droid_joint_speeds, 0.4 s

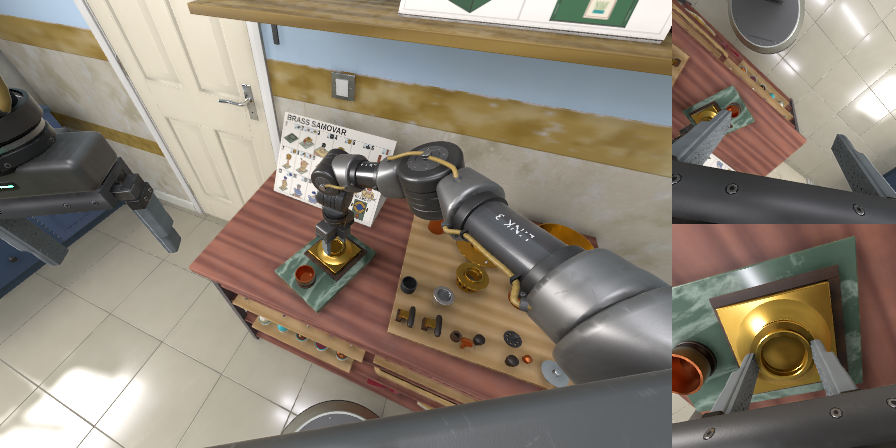R joints 79 -3 -114 48 -65 8 -74, 600 -72 870, -1 1 -100, 62 -78 -2, 57. L joints 143 36 -96 138 -72 47 -162, 324 207 1302, 0 0 -100, 0 100 0, 110. Torso joints 846. Camera 125 -10 1538, 64 -9 -77, -13 -99 0

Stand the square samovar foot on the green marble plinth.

[0.02, 0.02, 0.02, 0.05, -0.01, -0.01, 0.02, 0.59, 0.01, 0.00, 0.01, 0.01, 0.01, 0.01, 0.02, 0.00, 0.000]
